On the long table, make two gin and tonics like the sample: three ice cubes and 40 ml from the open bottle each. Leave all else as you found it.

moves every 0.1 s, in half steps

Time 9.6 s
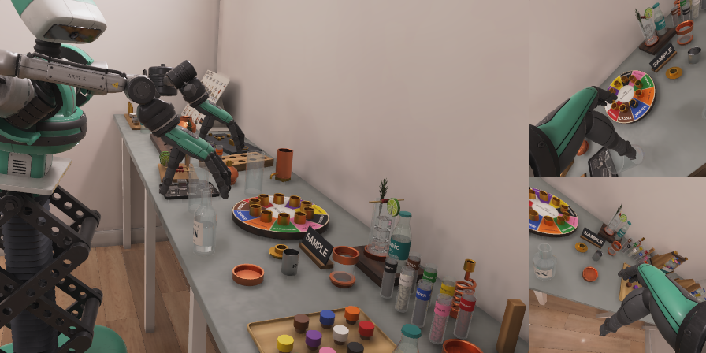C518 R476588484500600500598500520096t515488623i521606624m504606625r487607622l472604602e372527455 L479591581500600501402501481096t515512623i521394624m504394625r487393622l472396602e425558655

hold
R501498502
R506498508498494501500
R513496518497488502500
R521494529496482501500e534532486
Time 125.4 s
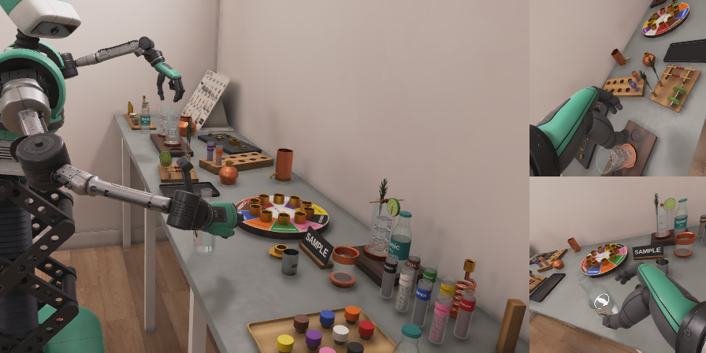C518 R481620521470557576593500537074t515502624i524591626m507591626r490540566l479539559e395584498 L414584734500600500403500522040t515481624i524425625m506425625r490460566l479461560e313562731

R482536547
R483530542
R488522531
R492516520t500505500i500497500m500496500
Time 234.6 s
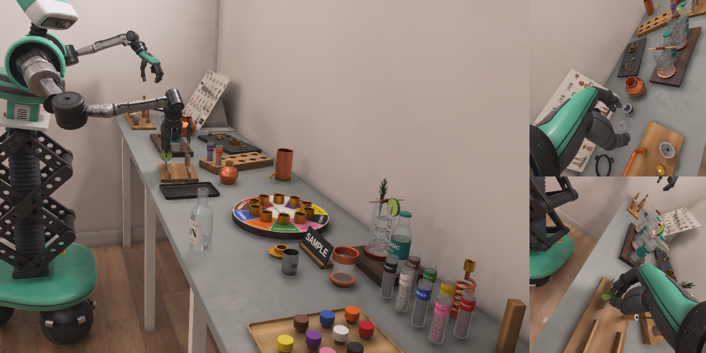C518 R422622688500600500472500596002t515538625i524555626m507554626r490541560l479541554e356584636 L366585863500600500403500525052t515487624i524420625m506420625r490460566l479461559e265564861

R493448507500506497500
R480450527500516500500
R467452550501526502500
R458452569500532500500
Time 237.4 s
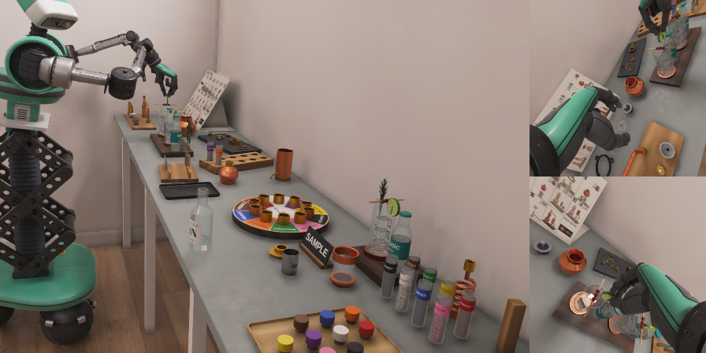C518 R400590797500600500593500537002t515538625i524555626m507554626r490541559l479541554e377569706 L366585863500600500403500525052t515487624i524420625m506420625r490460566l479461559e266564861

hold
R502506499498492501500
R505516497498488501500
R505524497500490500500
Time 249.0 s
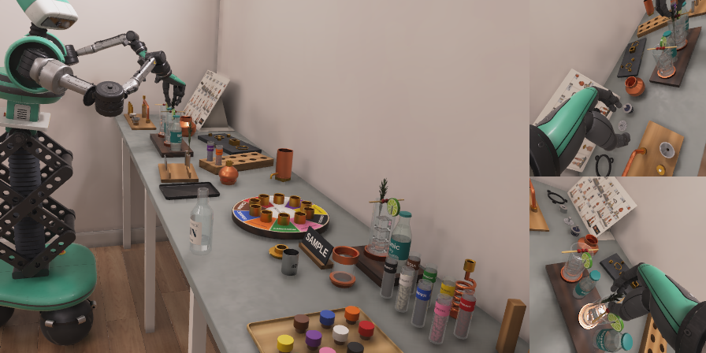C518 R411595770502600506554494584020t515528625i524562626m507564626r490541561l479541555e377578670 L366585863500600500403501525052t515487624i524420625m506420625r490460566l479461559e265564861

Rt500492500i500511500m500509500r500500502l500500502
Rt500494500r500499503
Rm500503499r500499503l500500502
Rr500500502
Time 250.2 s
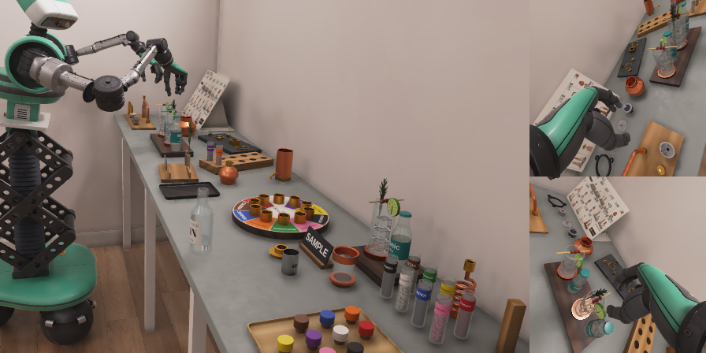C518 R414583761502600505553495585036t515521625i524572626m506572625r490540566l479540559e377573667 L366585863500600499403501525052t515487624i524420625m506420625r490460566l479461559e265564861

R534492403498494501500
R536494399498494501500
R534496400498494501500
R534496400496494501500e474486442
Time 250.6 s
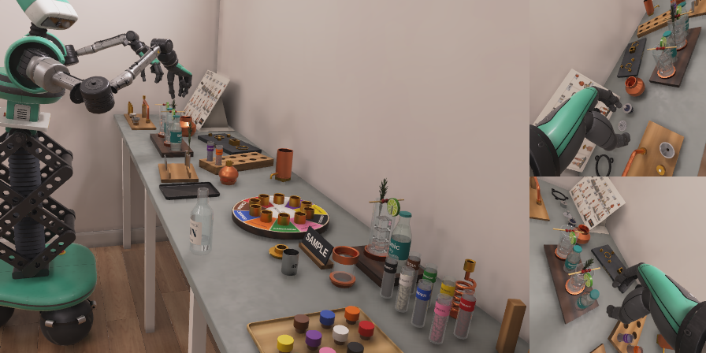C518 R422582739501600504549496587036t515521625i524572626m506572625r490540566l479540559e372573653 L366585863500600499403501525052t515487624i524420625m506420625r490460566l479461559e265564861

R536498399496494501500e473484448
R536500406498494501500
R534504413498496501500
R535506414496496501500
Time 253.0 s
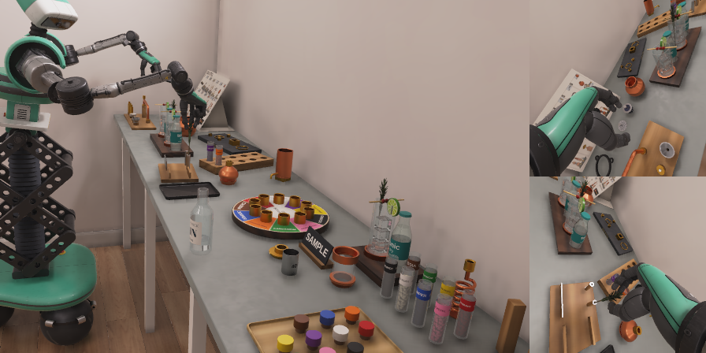C518 R442601690500600499540500592023t515528625i524565625m506566625r490540566l479540559e360572636 L366585863500600500403501525052t515487624i524420625m506420625r490460566l479461559e265564861

Rt500504500i500495500m500495500
Rt500505500i500496500m500495500
Ri500496500m500495500
Rt500502499i499499499m500499499
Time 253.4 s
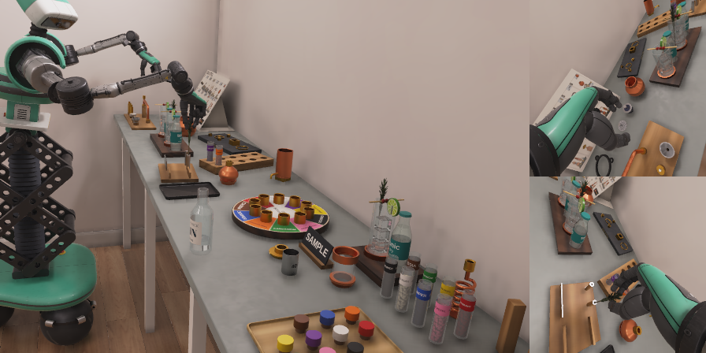C518 R442601690500600499540500592017t515530625i524561625m506562626r490540566l479540559e360572636 L366585863500600500403501525052t515487624i524420625m506420625r490460566l479461559e265564861

Rt500507498i499498499m500498499r500500498l500500499
Rt501508497i499498499r500500497l500500497
Ri500497500m500497499r500500497
Ri500496499r500500497l500500498
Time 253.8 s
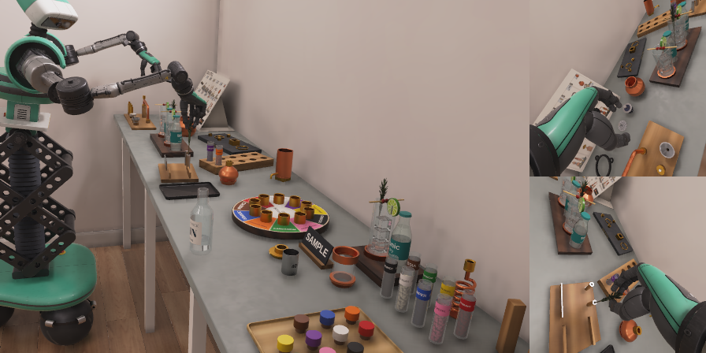C518 R442601690500600499540500592015t515532624i524562625m506562625r490540563l479540557e360572636 L366585863500600500403500525052t515487624i524420625m506420625r490460566l479461559e265564861

Rt500505499m500496498r500500497l500500498
Rr500500497l500500498
R499496498
R499472498t501506499r500501498l500501498
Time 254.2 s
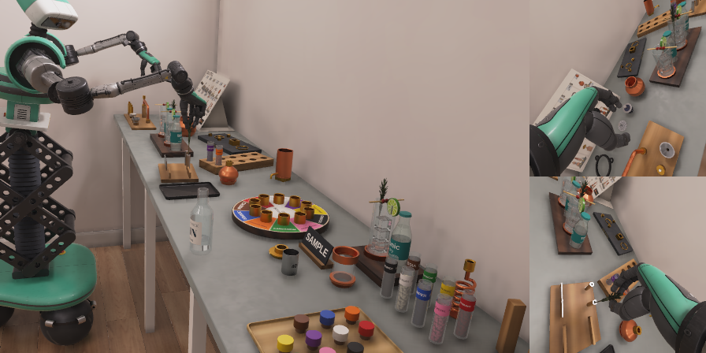C518 R442600690500600499540501592015t515531624i524560625m506561625r490540560l479540554e360572636 L366585863500600500403500525052t515487624i524420625m506420625r490460566l479461559e265564861

R498444501
R498430501
R498426501r499501498l500501499
R495436513
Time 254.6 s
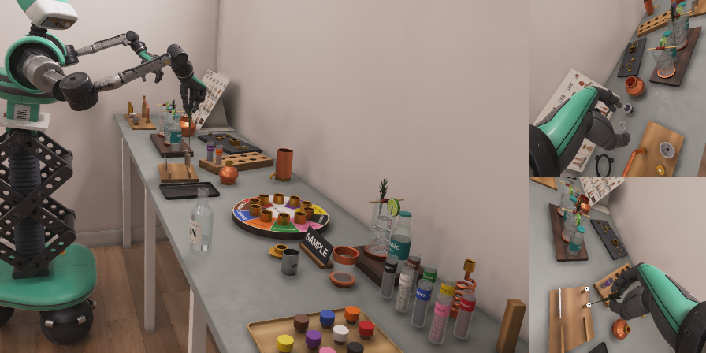C518 R442585691501600499540500592014t515532624i524560625m506561624r490541558l478541553e363568638 L366585863500600500403501525052t515487624i524420625m506420625r490460566l479461559e265564861

R490450531
R483456559501498502500
R474454582
R472456596500498500500
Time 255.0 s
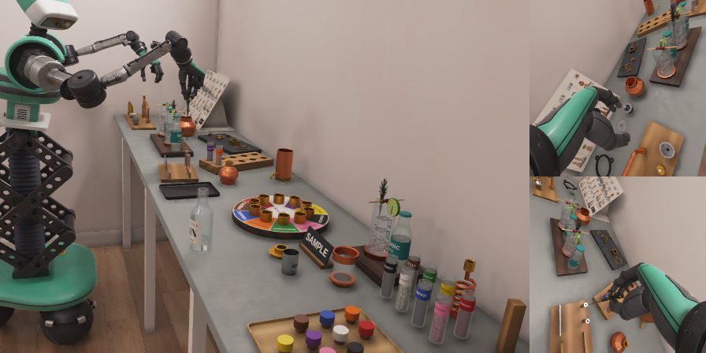C518 R437575705500600500539500592014t515532624i524560625m506561624r490541557l478542552e367567643 L366585863500600500403500525052t515487624i524420625m506420625r490460566l479461559e265564861

R473458600e529488541
R476462601500498500500e531482547
R476464601
R478466601502498499500
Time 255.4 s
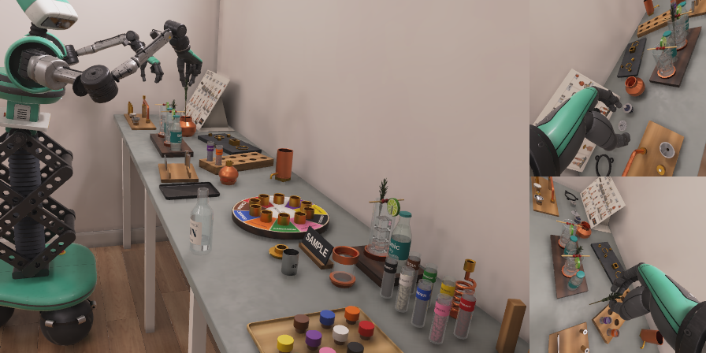C518 R432567727500600499538501593014t515532624i524560625m506561624r490541557l478542552e374564653 L366585863500600500403500525052t515487624i524420625m506420625r490460566l479461559e265564861

R481468604503496500500
R482468606
R483472605500498500500
R481472604
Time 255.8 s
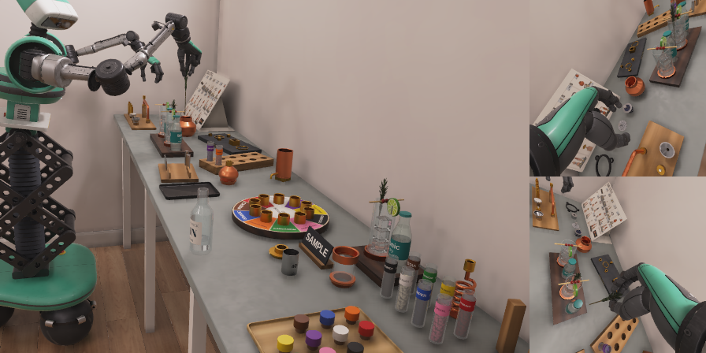C518 R428560750500600500536500593014t515532624i524560625m506561624r490541557l478542552e380560670 L366585863500600500403500525052t515487624i524420625m506420625r490460566l479461559e266564861

R476474605500498500500
R472476603502496499500t502506499m500498500r500501500
R468480604
R460482599502498499500e498474567
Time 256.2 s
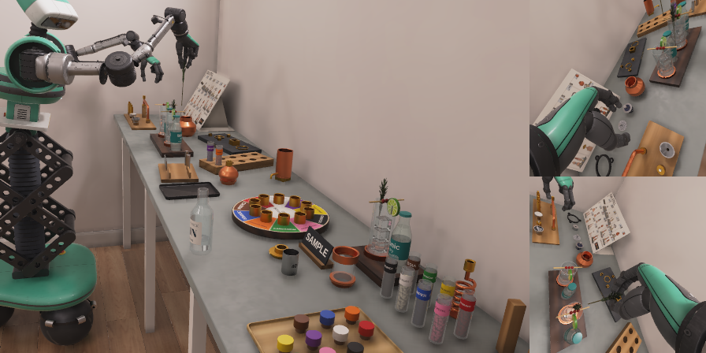C518 R421555773500600500534500594014t516532624i524561625m506561625r490542558l478542552e381555687 L366585863500600500403500525052t515487624i524420625m506420625r490460566l479461559e266564861

R453484597e495474565
R444484594500498500500e489476561
R436488589
R432492585503498500500
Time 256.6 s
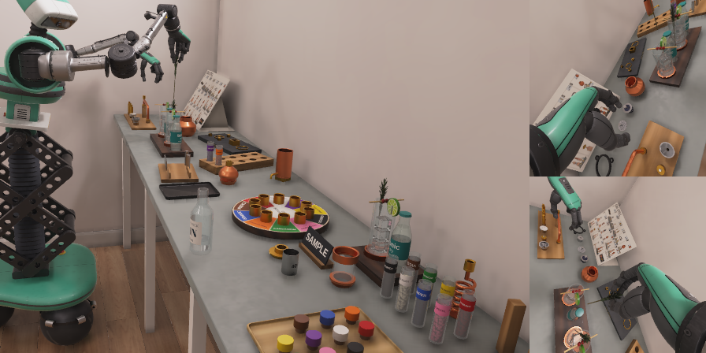C518 R408553793500600499533501595014t516532624i524561625m506561625r490542558l478542552e379549701 L366585863500600500403500525052t515487624i524420625m506420625r490460566l479461559e265564861

R432494577503496500500
R439500565
R450508550
R469516529
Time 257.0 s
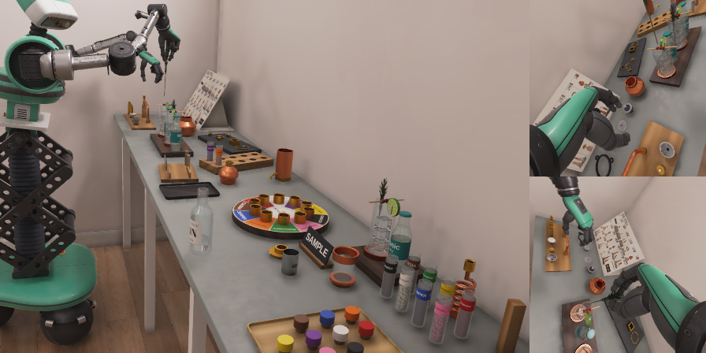C518 R396553806500600500531500595014t516532624i524561625m506561625r490542558l478542552e376548711 L366585863500600500403500525052t515487624i524420625m506420625r490460566l479461559e265564861

R486522512
R497516502
hold
hold
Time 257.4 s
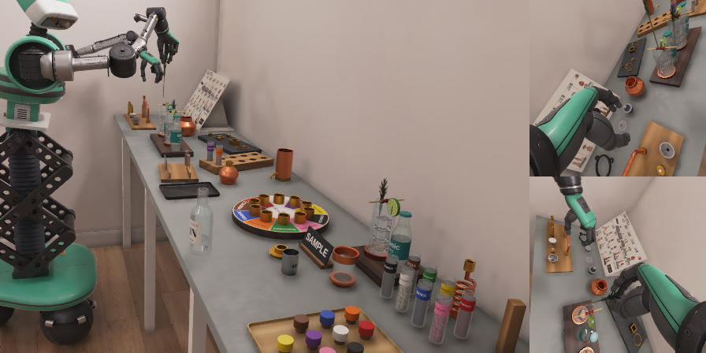C518 R395556807500600500531500595014t516532624i524561625m506561625r490542558l478542552e376550711 L366585863500600500403500525052t515487624i524420625m506420625r490460566l479461559e265564861

hold
R504510499497498495500
R510522497493498490500
R506532498496498491500
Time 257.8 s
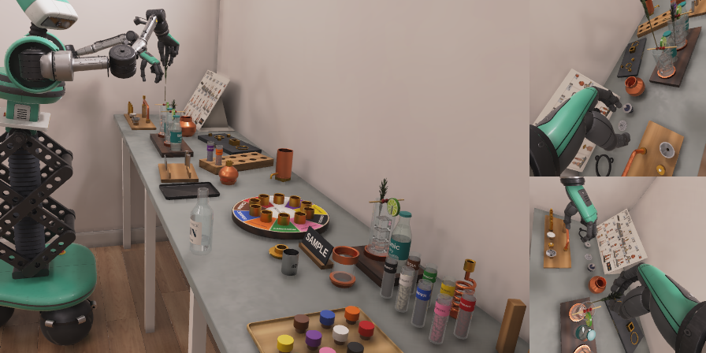C518 R396559807503600498530501595014t516532624i524561625m506561625r490542558l478542552e376550711 L366585863500600500403501525052t515487624i524420625m506420625r490460566l479461559e265564861

R502536499
R502534499506500501500t500506498m500497499
R502526499511500505500
R502522496512500506500
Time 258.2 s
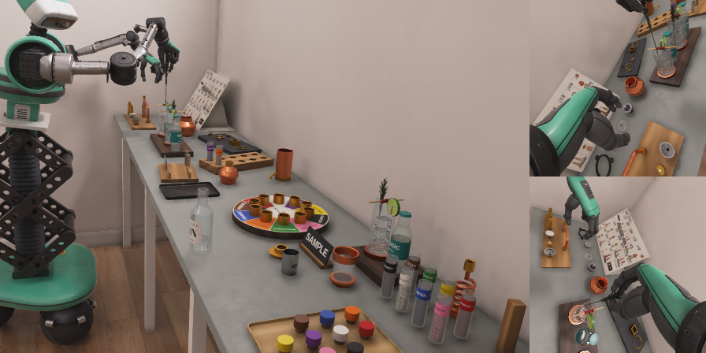C518 R396566807503600503530497595014t515532624i524561625m506561625r490542558l478542552e378556708 L366585863500600500403501525052t515487624i524420625m506420625r490460566l479461559e265564861

R499522496511500505500
R499524498
R500530500e502514486
R500542500
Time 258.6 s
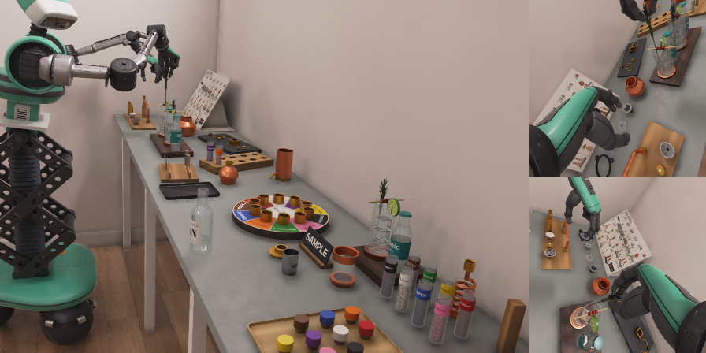C518 R397573806502600506530494595014t515532624i524561625m506561625r490542558l478542552e379561705 L366585863500600500403501525052t515487624i524420625m506420625r490460566l479461559e265564861

R500552500
R500556500497500500500
R500558500
R500558500
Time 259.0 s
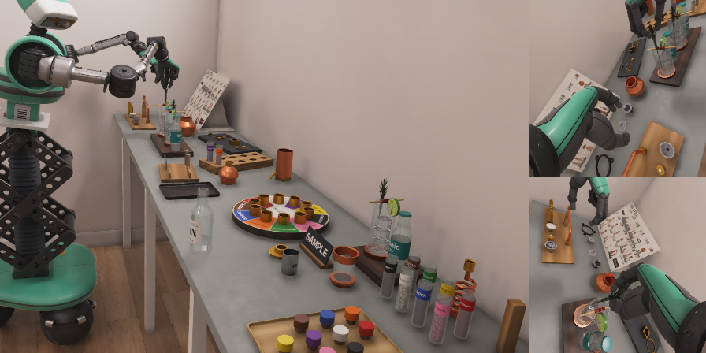C518 R396583807502600505530495595014t515532624i524561625m506561625r490542558l478542552e379567703 L366585863500600500403500525052t515487624i524420625m506420625r490460566l479461559e265564861

R500556500497500500500
R500546500
R498536501499500498500t501504499m500498499
R500520500t500501500i500499500m500499500
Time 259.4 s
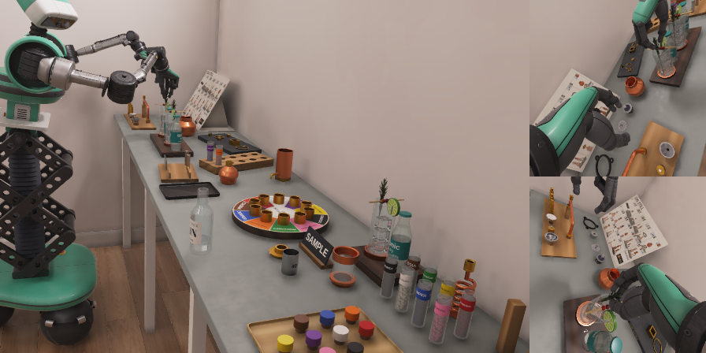C518 R396595807502600504530496595014t515532624i524561625m506561625r490542558l478542552e378572701 L366585863500600500403500525052t515487624i524420625m506420625r490460566l479461559e265564861

R500508500t500499500i500501500m500501500
Rt500499500i500502500m500502500
Rt500498500i500502500m500502500
Rt500498500i500503500m500503500
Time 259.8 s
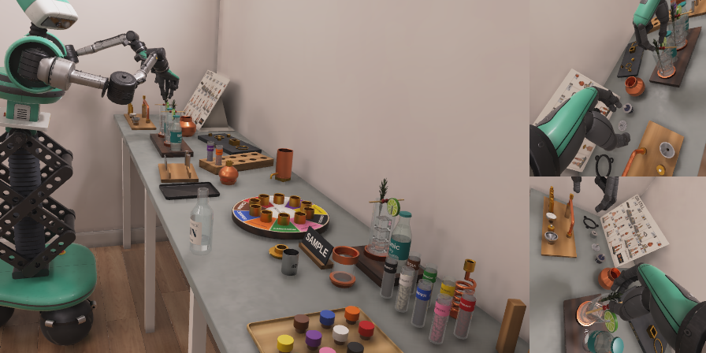C518 R397595807503600504530496595018t515530624i524563625m506563625r490542558l478542552e378573701 L366585863500600500403501525052t515487624i524420625m506420625r490460566l479461559e265564861

Rt500495500i500506500m500506500r500500501l500499501
Rt500493500i500508500m500508500r500500503l501498503
Rr500500504l500499502
Rr500500504l500500502
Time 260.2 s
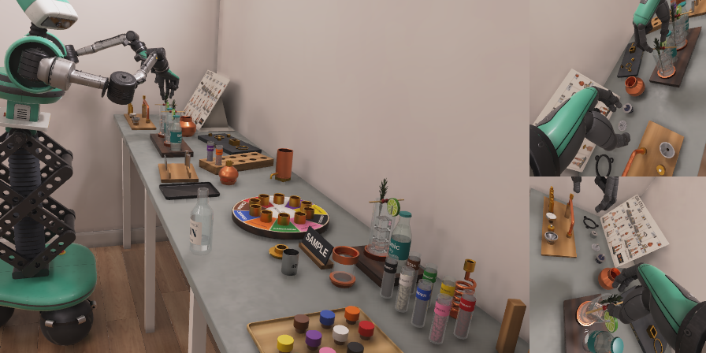C518 R397595807503600504530496595033t515523624i524571625m506571625r490542561l478540555e378573701 L366585863500600500403501525052t515487624i524420625m506420625r490460566l479461559e265564861

Ri499501500r500500503l500500502
hold
Rr500500502l500500502
R499496498
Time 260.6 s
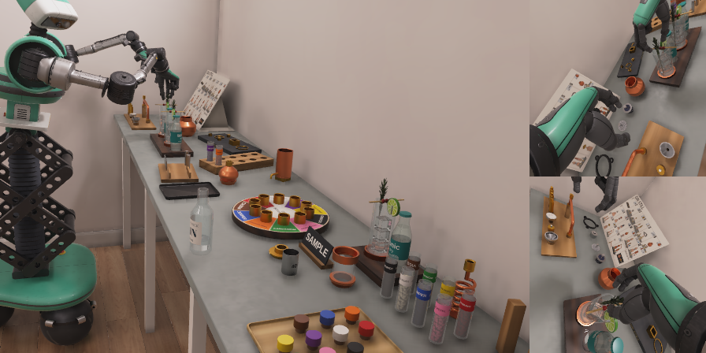C518 R397595807503600504530496595034t515523624i523571625m506572625r490542564l478540557e378573701 L366585863500600500403501525052t515487624i524420625m506420625r490460566l479461559e265564861

R499476498r500499501l500500502
R499454498t500497500i500502500m500502500r500499501l501500501
R499448496t500492500i500508500m500508500
R502454489500502500500t501487500i500513500m500513500r500499501l501499501
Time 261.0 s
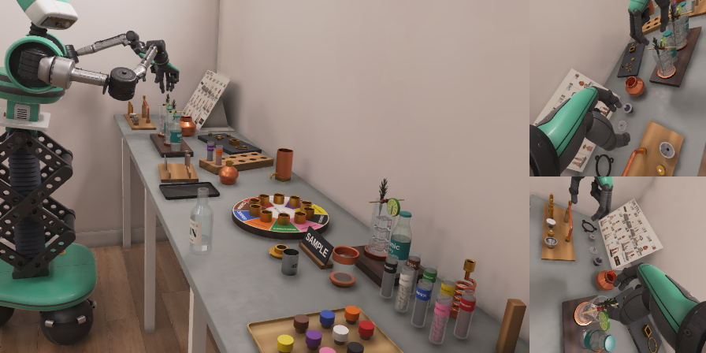C518 R397586806503600504530496595044t514517624i523577625m506577625r490541565l479540559e378569702 L366585863500600500403501525052t515487624i524420625m506420625r490460566l479461559e265564861

R512466462498504501500t501483500i500516500m500516500e509482471
R520478432498506501500t500482500i500516500m500517500e511492443
R527486410500508500500t500484500i500517500m500517500e509504425
R530490400498508501500t500485499i500515499m500516500e504508416
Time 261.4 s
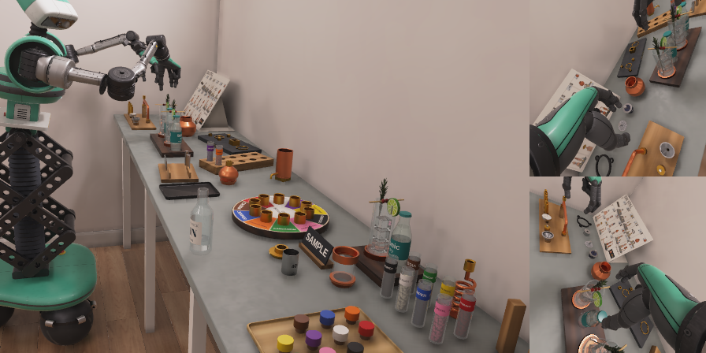C518 R401582791503600503535496594089t515496625i524599625m506599626r490540566l479539559e380568692 L366585863500600499403501525052t515487624i524420625m506420625r490460566l479461559e265564861

R532492396498508501500t500490498
R531494398498506501500i500504499
R532496399498506501500
R531496398498508501500t500499500
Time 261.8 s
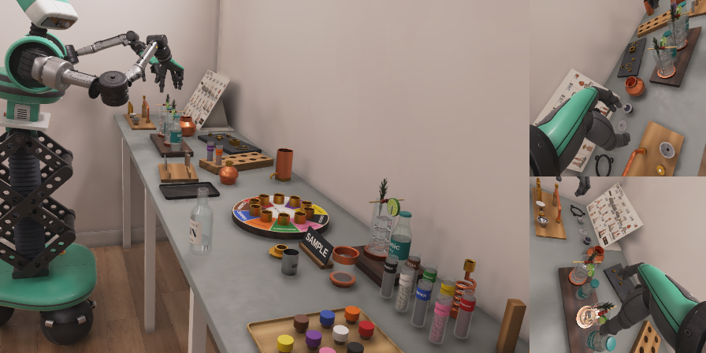C518 R408581771502600503539496592096t515488623i524606624m506606626r490540566l479539559e379570673 L366585863500600499403501525052t515487624i524420625m506420625r490460566l479461559e265564861

R532498396497508502500
R532498396497508502500
R533500398498508501500e472496426
R532502399498506501500e468492427
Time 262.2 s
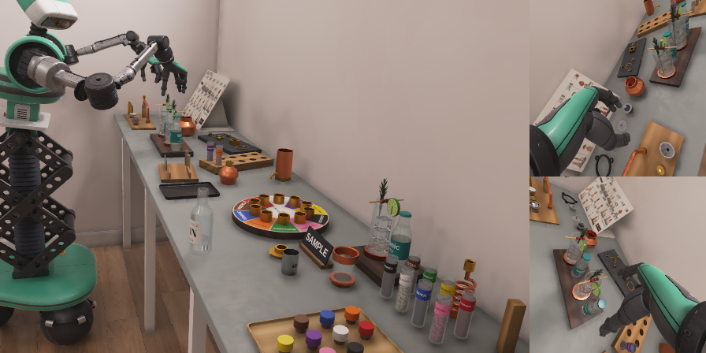C518 R416580746502600502545498589096t515488623i524606624m506606626r490540566l479539559e374570656 L366585863500600499403501525052t515487624i524420625m506420625r490460566l479461559e265564861

R531504398498506501500
R531506398498508501500
R532508399498508501500
R529512399498508501500
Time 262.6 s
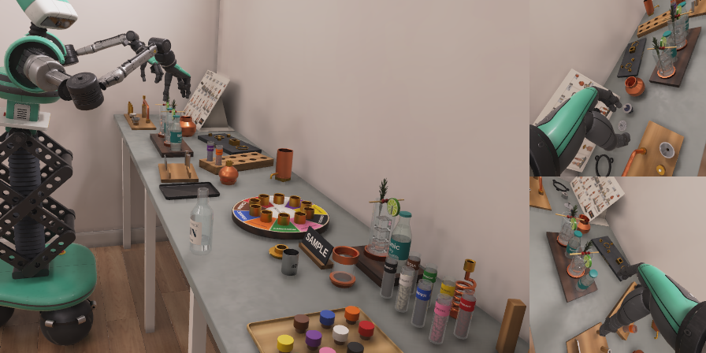C518 R423582724501600501550499586096t515488623i524606624m506606626r490540566l479539559e366569642 L366585863500600499403501525052t515487624i524420625m506420625r490460566l479461559e265564861

R526512398498508501500
R526510398498508501500
R523510408498506501500
R519508420498504501500
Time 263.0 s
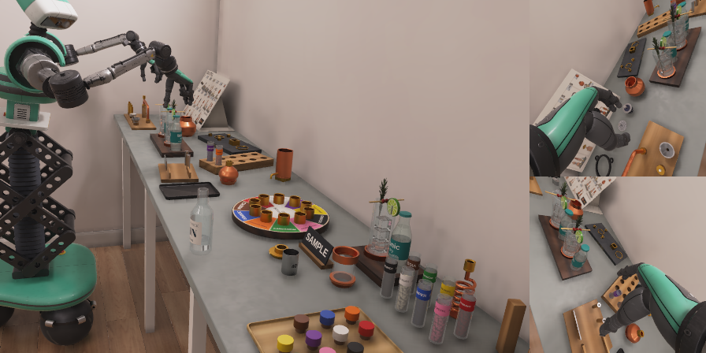C518 R428585702500600500555500584096t515488623i524606624m506606626r490540566l479539559e357566632 L366585863500600500403501525052t515487624i524420625m506420625r490460566l479461559e265564861

R516504440500504500500
R510502459500504500500
R504500478
hold
